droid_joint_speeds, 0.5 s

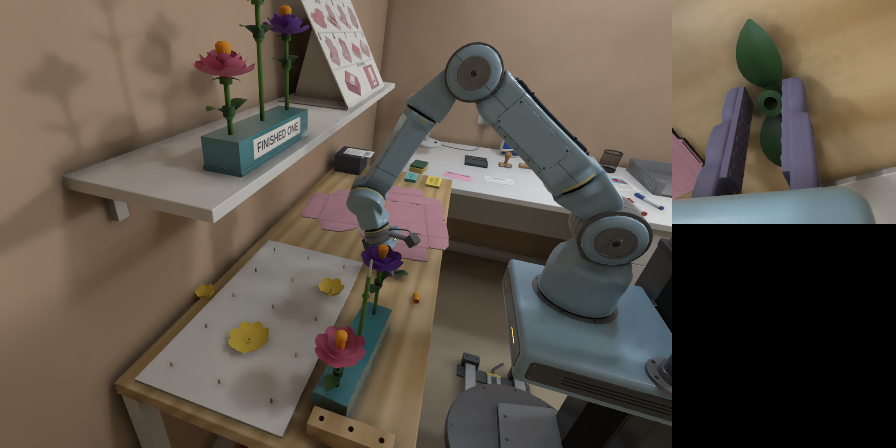R joints 2 46 7 110 -14 57 -2, 463 36 10, -42 7 -91, 18 98 0, 20. Torso joints 481. Base. Camera 390 753 535, 25 -83 -50, -95 -32 6

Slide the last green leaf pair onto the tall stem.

[0.00, -0.05, 0.00, 0.00, -0.01, 0.05, -0.01, 0.79, 0.000, 0.000, 0.000, 0.000]
